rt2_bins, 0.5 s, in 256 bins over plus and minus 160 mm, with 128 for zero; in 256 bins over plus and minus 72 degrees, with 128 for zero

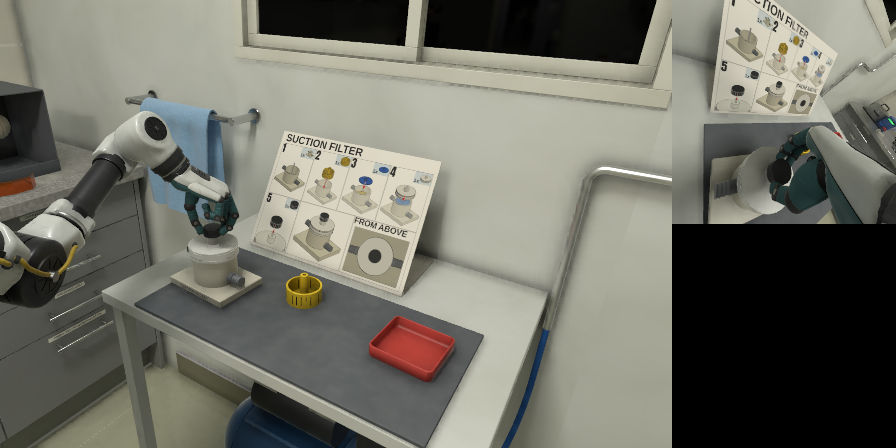R 572 -240 144, 0 0 -100, 46 -89 -1, 28, tips 15 25 124, 24 68 125, 6 67 125, -10 40 63, -21 39 57. Base. Camera -233 -650 568, 89 17 -42, 21 -98 4

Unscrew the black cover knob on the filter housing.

0 128 127 128 128 127 234 220 128 128 128 128 127 128 128 127 128 128 129 125 128 129 125 128 128 128
